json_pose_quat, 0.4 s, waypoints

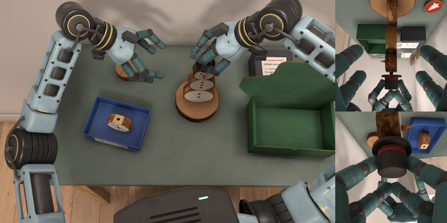R 473 -157 274, 23 53 -82, -91 41 1, 25, tips 19 -20 131, 19 22 131, -19 6 131, -19 -5 131. L 498 -47 240, -20 -70 -68, 96 -27 -1, 65, tips 19 41 131, 19 -41 131, -19 -41 131, -19 41 131. Base. Camera 88 17 975, 35 -9 -93, -21 -98 1
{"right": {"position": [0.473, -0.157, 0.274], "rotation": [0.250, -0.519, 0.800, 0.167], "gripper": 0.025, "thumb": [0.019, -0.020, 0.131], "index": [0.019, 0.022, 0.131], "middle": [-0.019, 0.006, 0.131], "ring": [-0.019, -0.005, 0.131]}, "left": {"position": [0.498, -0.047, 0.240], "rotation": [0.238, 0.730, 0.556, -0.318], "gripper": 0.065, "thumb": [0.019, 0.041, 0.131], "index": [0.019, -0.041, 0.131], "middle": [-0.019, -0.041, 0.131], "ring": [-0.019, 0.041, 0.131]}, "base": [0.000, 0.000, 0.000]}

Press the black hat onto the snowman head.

{"right": {"position": [0.473, -0.156, 0.264], "gripper": 0.010, "thumb": [0.019, 0.008, 0.117], "index": [0.019, -0.020, 0.106], "middle": [-0.019, -0.031, 0.101], "ring": [-0.019, 0.032, 0.101]}, "left": {"gripper": 0.066}}
